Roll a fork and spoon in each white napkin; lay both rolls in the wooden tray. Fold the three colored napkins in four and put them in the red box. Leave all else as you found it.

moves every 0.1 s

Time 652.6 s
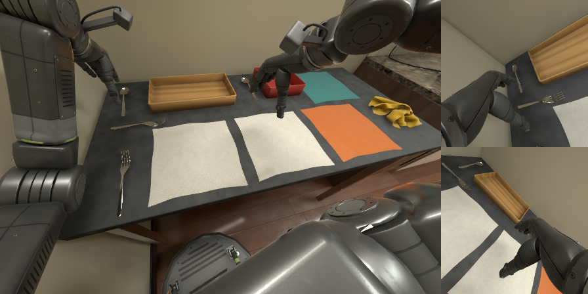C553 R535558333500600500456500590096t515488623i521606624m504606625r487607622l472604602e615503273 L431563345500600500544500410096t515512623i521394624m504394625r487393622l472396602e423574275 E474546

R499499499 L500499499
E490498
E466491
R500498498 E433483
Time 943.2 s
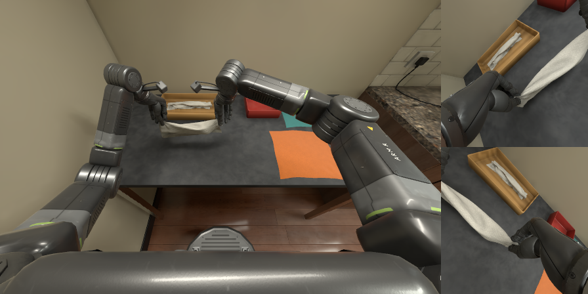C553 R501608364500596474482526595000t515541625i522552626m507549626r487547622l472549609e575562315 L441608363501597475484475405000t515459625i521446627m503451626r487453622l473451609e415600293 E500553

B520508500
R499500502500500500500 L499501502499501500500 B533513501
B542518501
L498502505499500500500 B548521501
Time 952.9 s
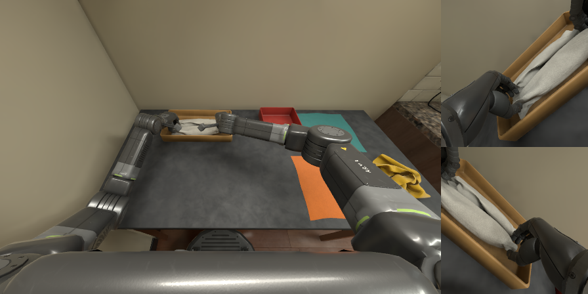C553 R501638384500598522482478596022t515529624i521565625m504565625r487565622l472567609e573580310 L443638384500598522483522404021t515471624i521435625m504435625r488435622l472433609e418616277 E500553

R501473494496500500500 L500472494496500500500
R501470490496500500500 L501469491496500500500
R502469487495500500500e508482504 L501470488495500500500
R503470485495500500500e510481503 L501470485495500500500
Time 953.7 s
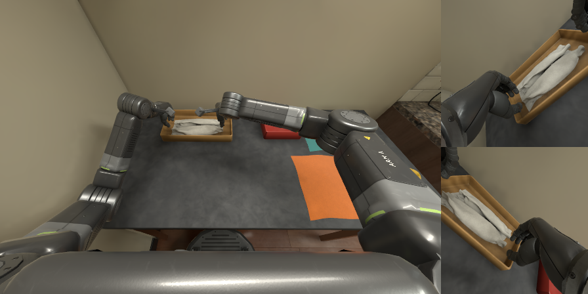C553 R502618373500599512482489598022t515529624i521565625m504565625r487565622l472567609e580569312 L443618373500599512483511402021t515471624i521435625m504435625r488435622l472433609e414611281 E500553

R505486480 L502486480
R504489482498500500500 L502489482498500500500
R503493488 L502493488
hold
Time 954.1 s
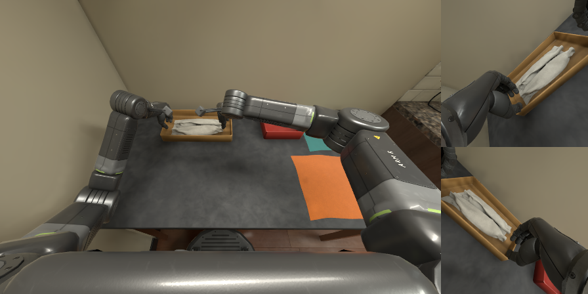C553 R504613367500600509482491598022t515529624i521565625m504565625r487565622l472567609e583567311 L444613367500600509483509402021t515471624i521435625m504435625r488435622l472433609e413611280 E500553

hold
hold
hold
hold
R500499498
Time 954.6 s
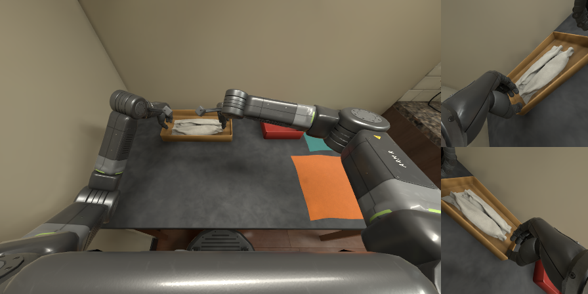C553 R504613367500600509482491598022t515529624i521565625m504565625r487565622l472567609e583567311 L444614367500600509483509402021t515471624i521435625m504435625r488435622l472433609e413611280 E500553

hold
R500499499
hold
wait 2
B500498500
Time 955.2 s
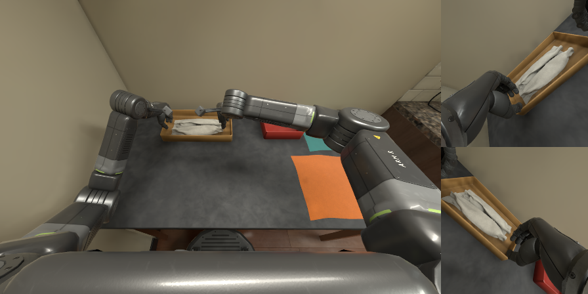C553 R504613367500600509482491598022t515529624i521565625m504565625r487565622l472567609e583567311 L444613367500600509483509402021t515471624i521435625m504435625r488435622l472433609e413611280 E500553

B499493500
B498484500
B497475500
R505499498500500501500 B496467500
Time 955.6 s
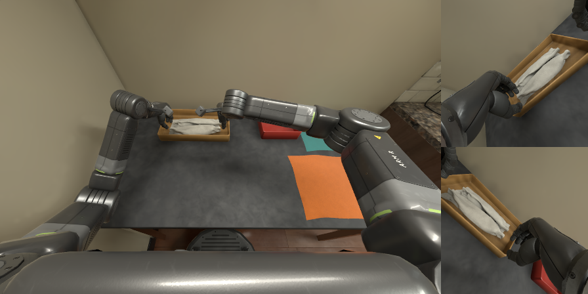C553 R505613367501600509482491598022t515529624i521565625m504565625r487565622l472567609e586567311 L445614366500600509483509402021t515471624i521435625m504435625r488435622l472433609e415611280 E500553

B496460500
R501499499 B495453500
B494448501
L500499499 B493444501
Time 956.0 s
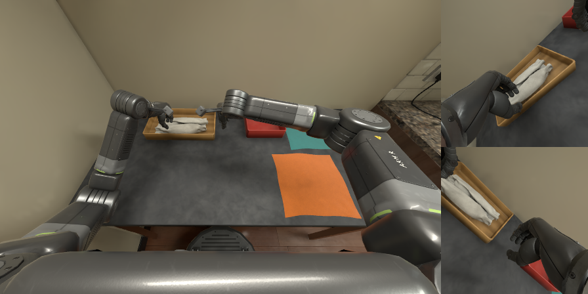C553 R504614367500600509482491598022t515529624i521565625m504565625r487565622l472567609e584567311 L444613367500600509483509402021t515471624i521435625m504435625r488435622l472433609e413611280 E500553

B493438500
B493436500
B492433500
B492433500
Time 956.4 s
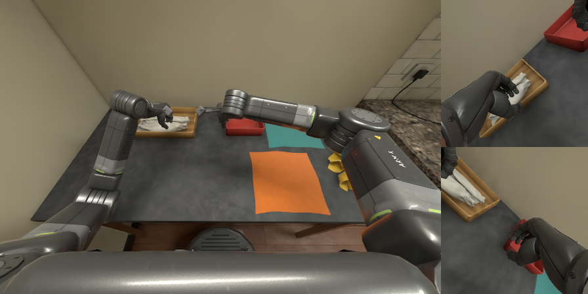C553 R504613367500600509482491598022t515529624i521565625m504565625r487565622l472567609e584567311 L444613367500600509483509402021t515471624i521435625m504435625r488435622l472433609e413611280 E500553

B492432500
B492433501
B493436501
B493438500
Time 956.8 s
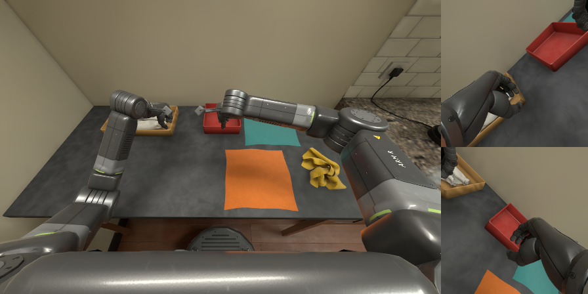C553 R503613367500600509482491598022t515529624i521565625m504565625r487565622l472567609e583567312 L443613367500600509483509402021t515471624i521435625m504435625r488435622l472433609e412611280 E500553

B493442500
B494448500
B495453500
B495460501
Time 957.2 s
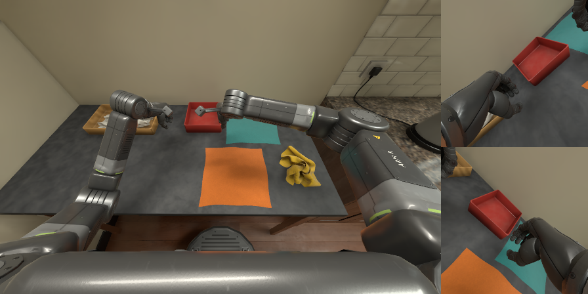C553 R503613367500600509482491598022t515529624i521565625m504565625r487565622l472567609e582567312 L443613367500600509483509402021t515471624i521435625m504435625r488435622l472433609e412611280 E500553

B496468501
B497475500
B498483500
B499491500
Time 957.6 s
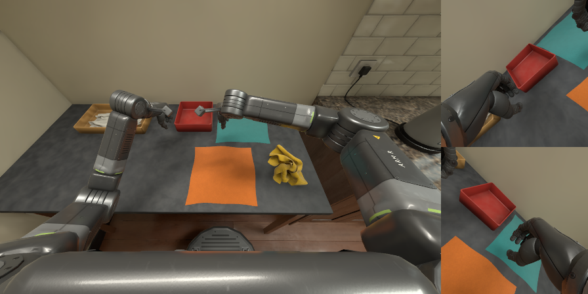C553 R503613367500600509482491598022t515529624i521565625m504565625r487565622l472567609e582567312 L443613367500600509483509402021t515471624i521435625m504435625r488435622l472433609e411611280 E500553

hold
hold
hold
hold
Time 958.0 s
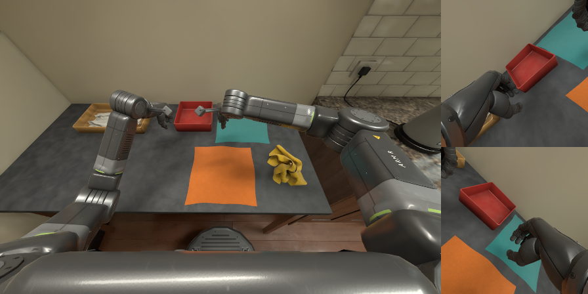C553 R503614367500600509482491598022t515529624i521565625m504565625r487565622l472567609e583567311 L444614367500600509483509402021t515471624i521435625m504435625r488435622l472433609e413611280 E500553

hold
hold
hold
hold
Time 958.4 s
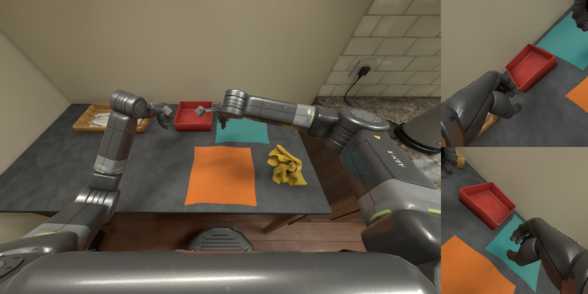C553 R503613367500600509482491598022t515529624i521565625m504565625r487565622l472567609e583567311 L444613367500600509483509402021t515471624i521435625m504435625r488435622l472433609e412611280 E500553

R501499498t500499500i500501500m500501500r500502500l500502500 L501499498t500501500i500499500m500499500r500499500l500499500
R508499492t500493500i500507500m500507500r500507500l500507500 L508499492t500507500i500494500m500494500r500493500l500493500
R516500485500501500500t500491500i500509500m500509500r500509500l500509500 L516499485500499500500t500509500i500491500m500491500r500491500l500491500
R523501480499502500500 L522500480499499500500
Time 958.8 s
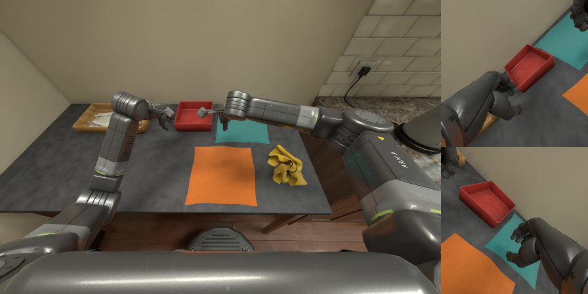C553 R505613365500600509482491598030t515525624i521569625m504569625r487570622l472572609e587568310 L446614365500600509483509402029t515475624i521431625m504431625r488430622l472428609e414612279 E500553

R524502478 L524501478
R524503477499501500500 L524503477499499500500
R524505476499501500500 L524505477499499500500
R525507474498502500500 L525507475498498500500
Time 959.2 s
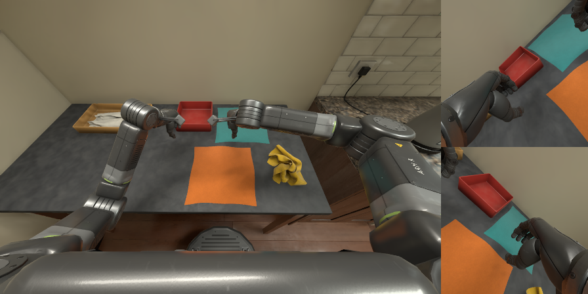C553 R514615357500600508484492598040t515520624i521574625m504574625r487575622l472576609e596569306 L454615357500600508485508401039t515480624i521426625m504426625r488425622l472424609e417616276 E500553

R524509473498502500500e524501485 L526509474
R523510472498502500500 L526511472498499500500
R522512472499502500500 L524512473499499500500
R519514472498502500500 L521514473498498500500
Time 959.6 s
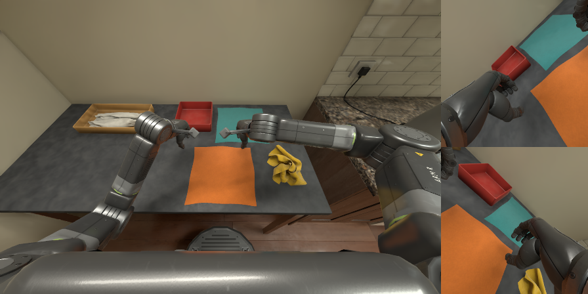C553 R524620345500600506487494599040t515520624i521574625m504574625r487575622l472576609e605571299 L465620346500600506487506401039t515480624i521426625m504426625r488425622l472424609e421620272 E500553

R516516473498502500500 L520515473
R512516474 L517516475498499499500
R508516476499501500500 L514516477499499499500
R506518478 L511518479
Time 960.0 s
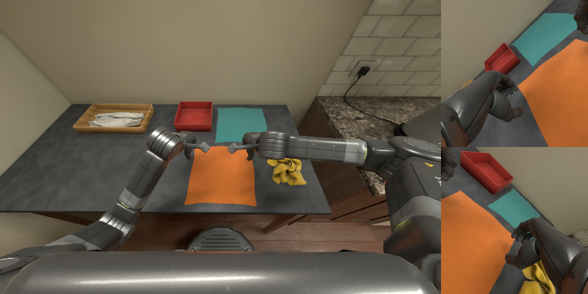C553 R530626335500600504489496599040t515520624i521574625m504574625r487575622l472576609e610574294 L472626336500600504489504401039t515480624i521426625m504426625r488425622l472424609e424624265 E500553

R505520481499501500500e505508492 L509521481
R504522483499500500500 L507522484499500500500
R502523485499500500500 L506523485
R501522486499500500500 L505522487
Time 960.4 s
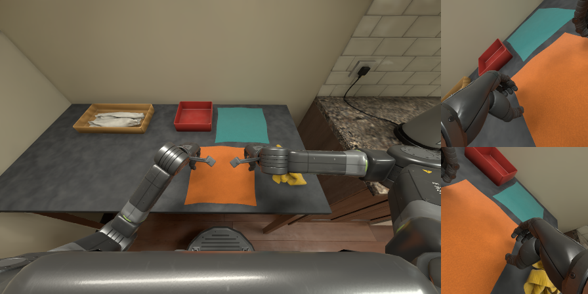C553 R531635329500600503490497599040t515520624i521574625m504574625r487575622l472577609e612578290 L476634329500600503489503401039t515480624i521426625m504426625r488425622l472424609e424627257 E500553

R501520488 L504521489
R500513492 L502513493
hold
hold
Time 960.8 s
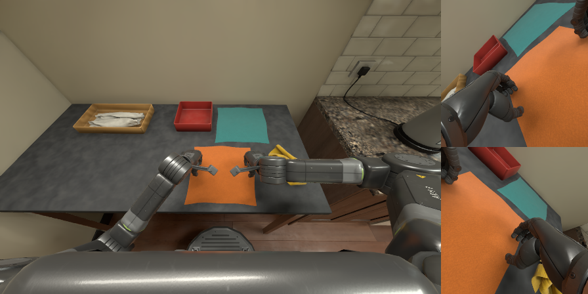C553 R532640326500600502490498599040t515520624i521574625m504574625r487575622l472577609e612581289 L477640327500600503489503401039t515480624i521426625m504426625r488425622l472424609e423628252 E500553

hold
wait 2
R499499501 L499500500
L498500501
hold
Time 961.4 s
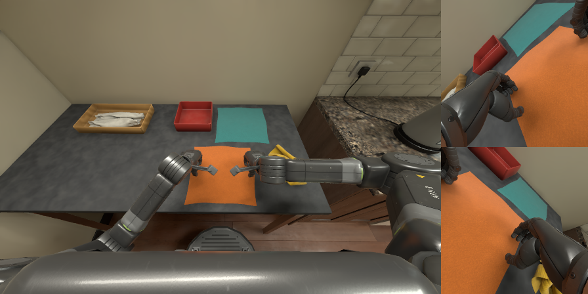C553 R532640326500600502490498599040t515520624i521574625m504574625r487575622l472577609e612581289 L477640327500600503489503401039t515480624i521426625m504426625r488425622l472424609e423628252 E500553

hold
hold
R500502500 L500502499
R500505500 L500505499
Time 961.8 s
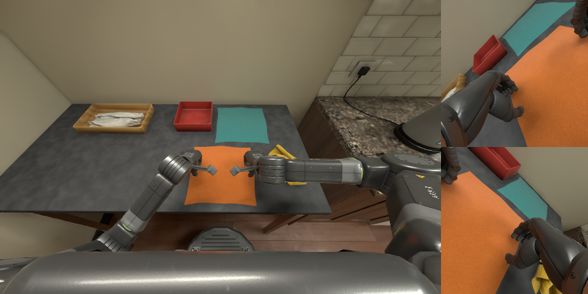C553 R532641326500600502490498599040t515520624i521574625m504574625r487575622l472577609e612581289 L477641327500600503489503401039t515480624i521426625m504426625r488425622l472424609e423628252 E500553

R500507499 L500507499
R499507499 L500507500
R499506500 L500507500
R499506500 L500506500
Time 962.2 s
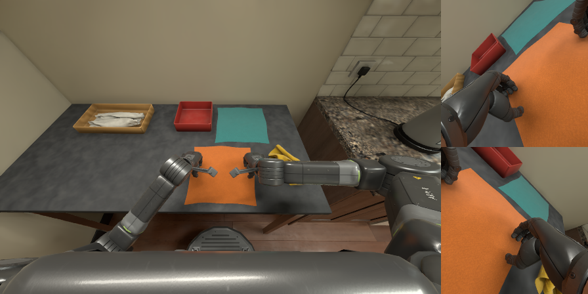C553 R532644326500600502490498599040t515520624i521574625m504574625r487575622l472577609e612583288 L477644327500600503489503401039t515480624i521426625m504426625r488425622l472424609e423629251 E500553

L500504500
hold
R500499500
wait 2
R500500500 L499500500
R500501500 L499501500
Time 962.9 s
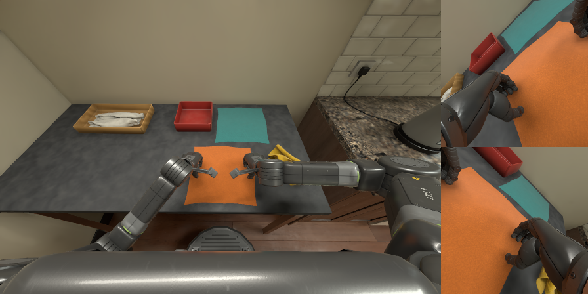C553 R532645326500600502490498599040t515520624i521574625m504574625r487575622l472577609e612583288 L477645327500600503489503401039t515480624i521426625m504426625r488425622l472424609e423629250 E500553

R499503500 L499502499
R499503500 L500503499
R499503500 L500504500
R500504500 Lt500501500
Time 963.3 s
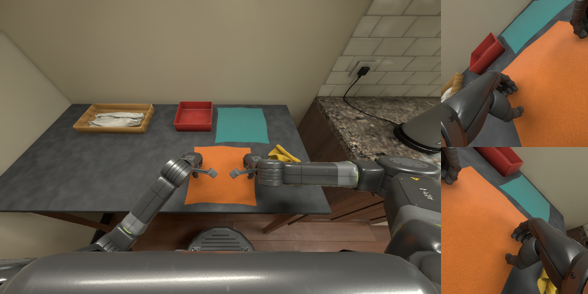C553 R531645326500600502490498599040t514520624i521574625m504574625r487575622l472577609e612584288 L477645327500600503489503401039t515480624i521426625m504426625r488425622l472424609e423629250 E500553

R500503500 L499503500
hold
Rt502499501
hold
Lt501502501
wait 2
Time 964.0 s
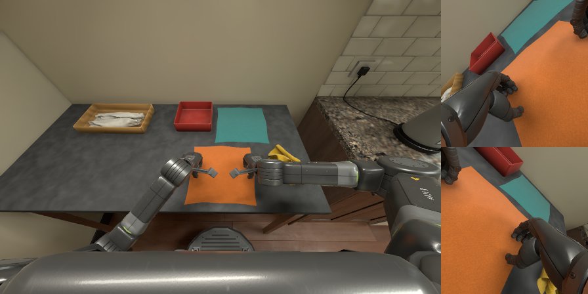C553 R531645326500600502490498599040t514520624i521574625m504574625r487575622l472577609e612584288 L477645327500600503489503401039t515480624i521426625m504426625r488425622l472424609e423629250 E500553

R500503500t501505500i500496500m500495500r500495500l500495500 Lt500496500i500504500m500505500r500505500l500506500
Lt500495500
Rt501505500i500496500m500495500r500495500l500495500 Li500504500m500505500r500505500l500505500
R500502501t501505500i500496501m500495500r500495500l500495500 Lt500495500i500504500m500505500r500505500l500505500
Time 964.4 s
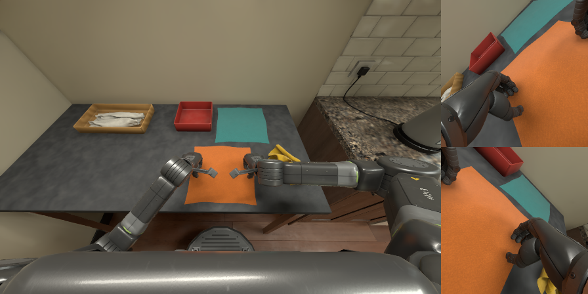C553 R531645326500600502490498599032t514523624i521570625m504569625r487569622l472571609e612584289 L477645327500600503489503401032t515477625i521430625m504431625r488431622l472430609e423629251 E500553

R500502501t501505500m500495500r500495500l500495500 L499502501t500495500i500504500m500505500r500505500l500505500
Rt500505500i500495500m500495500r500495500l500495500 Lt500494500i500504500m500505500r500505500l500505500
Rt500505500i500493500m500495500r500495500l501495500 Lt500494500i500504500m500505500r500505500l500505500
Rt500505500i500493500m500495500r500495500l501495500 Lt500494500i500504500m500505500r500505500l501505500
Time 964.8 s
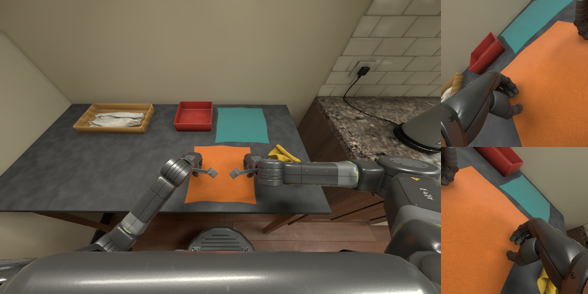C553 R531645326500600502490498599020t515528625i521563626m504562625r487562622l472564609e612584288 L477645327500600503489503401021t515473625i521436625m504438625r488438622l472437609e423629250 E500553

Rt500505500i500494500m500495500r500495500l500495500 Lt500493499i500504500m500505500r500505500l501505500
Rt500505500i500493500m500494500r500495500l500495500 Lt501493499i500504500m500505500r500505500l500505500
Rt500506500i500493500m500494500r500495500l500495500 Lt501494500i500504500m500505500r500505500l500505500
Rt501506500i500493500m500494500r500495500l500495500 L500502501t500495500i500504500m500505500r500505500l500505500
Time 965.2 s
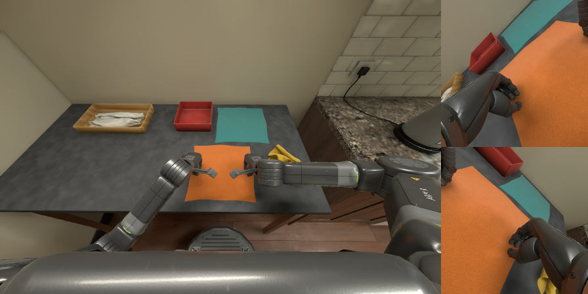C553 R531645326500600502490498599006t514534625i521555626m504555626r487556622l472558609e612584288 L477645327500600503489503401010t515467625i521441625m504444626r488444622l472443609e423629250 E500553

Rt501506500i500493499m500494500r500495500l500495500 Lt500495500i500504500m500505500r500506500l500505500
Rt501506500i500493498m500494500r500494500l500495500 L500503501t500493500i500504500m500505500r500506500l500505500
R500503501t500506499m500494499r500494500l500494500 Li500505500m500506500r500506500l500505500
Rt500508499r500495500 Lt501492499i500505500m500506499
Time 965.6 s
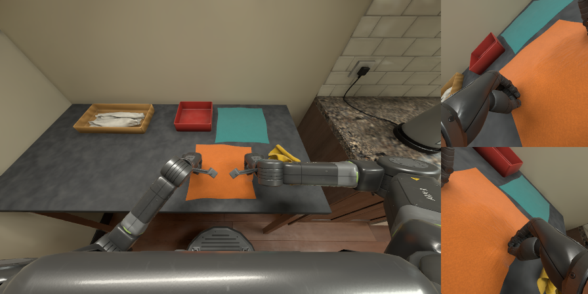C553 R531645326500600503490497599000t515537625i521548625m503550626r487549622l472551609e612584288 L477645327500600503489503401000t514462625i521446625m504451626r487451622l472450609e423629250 E500553

Rt500509499m501498499 Lt501491499i500505500
Li500505499
Rt501507499i500499500m500499500 Lt500493499i500506499m500501500
R501503501t502515494i499492497m500495498 Lt501485494i499508497m500504498
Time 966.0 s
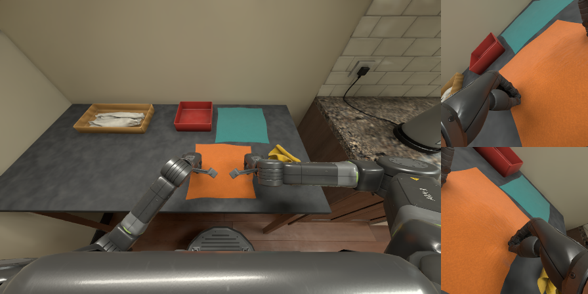C553 R531645326500600502490498599000t514541626i522551626m504549626r487547622l472549609e612584289 L477645327500600503489503401000t515459626i521449626m504452626r487453622l472451609e423629250 E500553

Rt504528487i498485494m501491496 Lt503473487i498514494m501508496
Rt505536480i497479490m501489494 Lt505463480i498519491m501511494
Rt506533481 Lt505465481
hold
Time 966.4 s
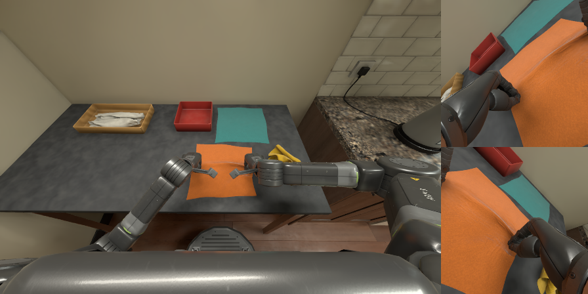C553 R532645326500600502490498599000t516545624i522551626m507546625r487547622l472549609e612584288 L477645327500600503489503401000t515455624i521448626m506453625r487453622l472451609e423629250 E500553

Li499521490
hold
R499503500499500500500
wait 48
R500498499 L500498500499500500500
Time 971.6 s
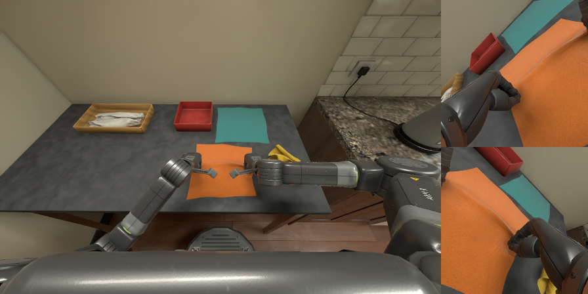C553 R531645326500600502490498599000t516545624i522551626m507546625r487547622l472549609e612584288 L477645327500600503489503401000t515455624i521448626m506453625r487453622l472451609e422629250 E500553

R500494500499500500500 L500494500498500500500
R500489501499500500500 L500489500498500500500
R500487501498500500500 L500487501498500500500
R500488504497500500500 L500488503497500500500
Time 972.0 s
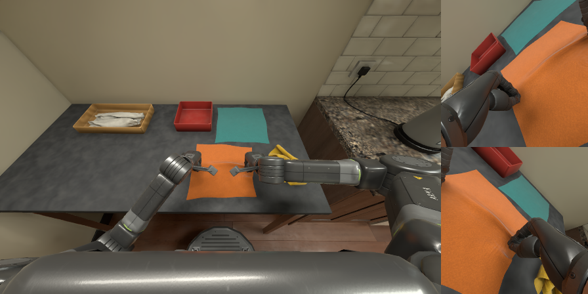C553 R532642326500600500490500599000t516546624i522551626m507546625r487547622l472549609e612582288 L477642327500600501489501401000t515455624i521448626m506453626r487453622l472451609e424629252 E500553

R500490508497500500500 L500490506496500500500
R499493511497500500500t499498500i499499499m497504500r500504500l500504500 L499493509496500500500t500498499i500503499m497497500r500497500l500497500
R499495511 L499495509t499500499i501502499m497496500
R499497508499500500500t500508497i498493497m498501499 L500497506t499501499i501501499
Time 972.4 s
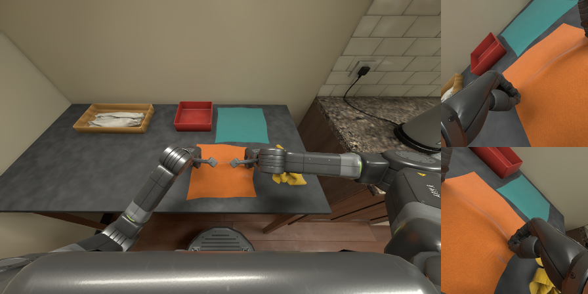C553 R532640329500600496490504599000t516544624i522553626m505548625r487550622l472552609e611580290 L477639330500600496489496401000t515457624i521447626m504451625r487450622l472448609e426628258 E500553

Rt501517493i498489496m499498499 Li500502499
Rt501509497i499493498m499500500 Lt500497498i500503499
R500499499t500500499i500496499m499502501 Lm500501500
Rt500498500i500497499
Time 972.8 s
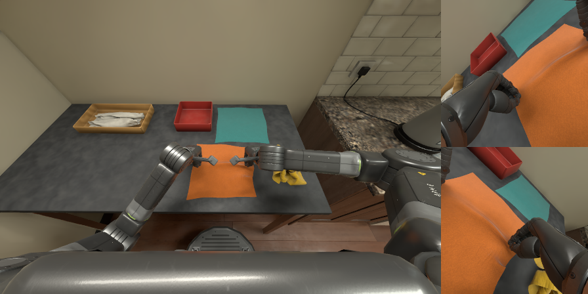C553 R531639330500600496490504599000t515546623i522553626m503549625r487551622l472553609e611580290 L477639330500600496489496401000t514457623i522448626m503449626r487450622l472448609e426628258 E500553

Lt501496499
Rt500502499i499497499m500501500
R500500499
Lm501501499
Li499503499
Rm501499500
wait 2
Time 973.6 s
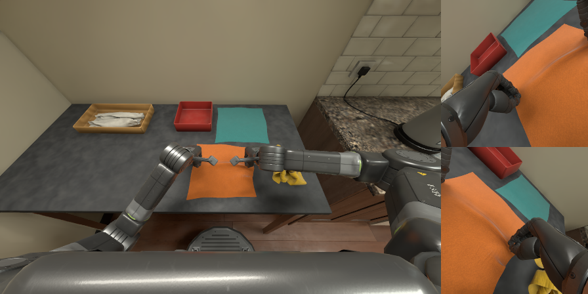C553 R532639330500600496490504599000t514544623i522552626m504550625r487551622l472553609e611580290 L477639330500600496489496401000t515457623i522448626m504450625r487450622l472448609e426628258 E500553

Rt500499500i500499500m500502501r500502500l500502500 Lt500499500i500501500m500499500r500497500l500497500
Rt500489501i501511502m500509501r500509500l499509501 Lt500509501i501491501m500491501r499489501l499491501
Rt500478501i501518501m500520501r500521501l500518501 Lt500520501i501483502m500480501r500484500l499482501
Rt500477500i500519499m500522500r501516500l501520500 Lt500522500i499479499m500478500r501483499l501480500
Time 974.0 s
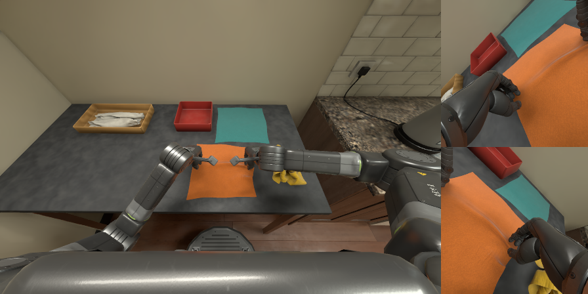C553 R532639330500600496490504599021t514529624i523564628m504564626r487566623l471567610e611580290 L477639330500600496489496401020t514470625i523436627m504436626r487437622l471434610e426628258 E500553

Rt500485500i499514498m500514499r501509499 Li499485499m500486499
Rm500506499r500506499l501506499 Lr500491500l501493499
Ri499503499 Li500498500
Lt501500500
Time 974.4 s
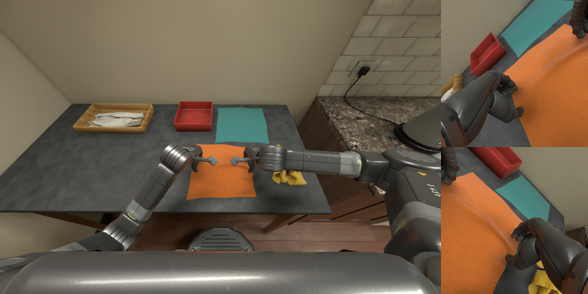C553 R532639330500600496490504599041t514518624i521575626m504574625r487574621l473576609e611580290 L477639330500600496489496401040t515481624i522425626m504426625r488425622l472423609e426628258 E500553

Rt501501500i500499499
Ri500499500
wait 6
R500502499t500495500i500505500m500505500r500506500l500506500 L499502500t500505500i499495499m500494500r500495500l500495500
R499504499 L499505500
R499506498m500504500 L499507500m500496500
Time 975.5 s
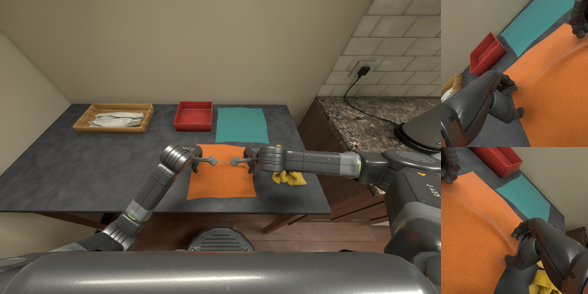C553 R532640330500600496490504599045t515517624i521576626m504577625r487577622l473580610e611580290 L477640330500600496489496401045t515483624i521423625m504423625r487422622l472420609e426628258 E500553

R499506498 L499506501i500499500
R500506498 L499506501
R500506499 L500506501499500500500
R499506499 L500507500
